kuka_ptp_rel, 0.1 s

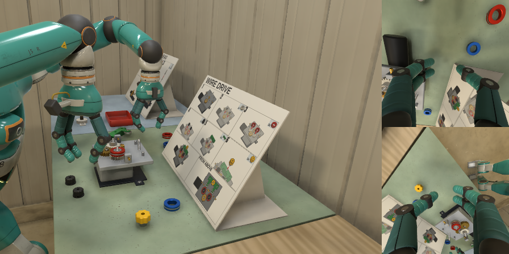R joints 116 71 -62 109 107 -103 -103, 462 -185 167, 0 -1 -100, -98 18 0, 28, tips 0 -23 146, 12 22 147, -12 22 147. L joints 135 73 -102 104 -69 80 91, 502 209 101, -1 1 -100, 79 61 -1, 42, tips 0 30 146, 12 -29 147, -12 -29 147. Torso joints 390. Base. Camera 740 -747 444, -10 94 -33, 99 12 4

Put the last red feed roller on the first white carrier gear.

R: GRIP(28.8)
L: PTP_REL {A1 -1.59, A2 2.46, A3 -0.28, A4 -0.95, A5 -1.02, A6 -0.21, A7 -3.48}
L: GRIP(41.5)
